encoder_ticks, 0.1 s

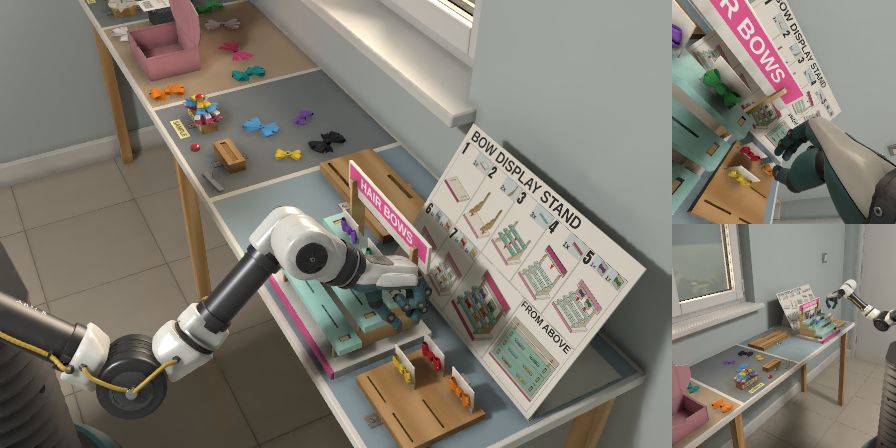R joints 50 33 87 13 -79 -4, 636 -508 912, 16 -33 -93, 97 -11 21, 13, tips 15 33 124, 24 60 126, 7 61 126, -10 40 66, -21 40 59. Torso joints 207. Base. Camera 111 -1070 1735, 44 62 -64, 82 -58 0
2618,2420,3042,2196,1151,1998,13,15,33,124,24,60,126,7,61,126,-10,40,66,-21,40,59,207,0,0,2048

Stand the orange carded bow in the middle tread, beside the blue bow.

2667,2438,2897,2221,1243,1947,13,15,33,124,24,60,126,7,61,126,-10,41,65,-22,40,58,207,0,0,2048
